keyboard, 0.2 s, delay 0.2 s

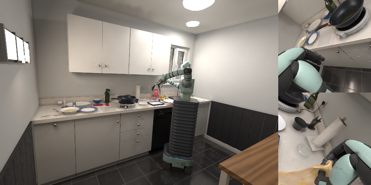R 404 310 2469, -15 99 1, -98 -15 15, 0, tips 14 28 91, 17 38 90, 5 38 53. L 235 243 1695, 0 100 0, 98 0 -22, 81, tips 13 10 103, 18 -89 104, 3 -89 105. Base. Camera 576, 1 17 99, 100 -5 0

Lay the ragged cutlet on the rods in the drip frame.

R> d38 f6 w40 i1 e3 j1
